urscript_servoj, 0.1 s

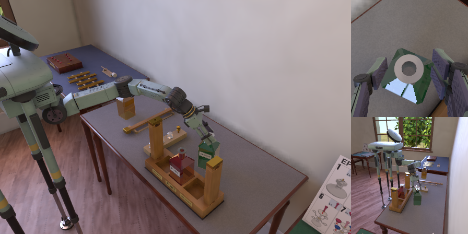R joints 20 99 81 72 -69 -73 135, 659 -626 945, 41 -49 -77, -77 -64 0, 64. Torso joints 576. Base. Camera -95 -1180 1692, 57 59 -57, 71 -70 -1
servoj([0.3500, 1.7330, 1.4054, 1.2599, -1.2031, -1.2757, 2.3593])
rq_move(119)
set_torso([0.576])
set_base([0.000, 0.000, 0.0000])

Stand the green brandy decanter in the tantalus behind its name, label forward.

servoj([0.3511, 1.7349, 1.4058, 1.2580, -1.2043, -1.2792, 2.3622])
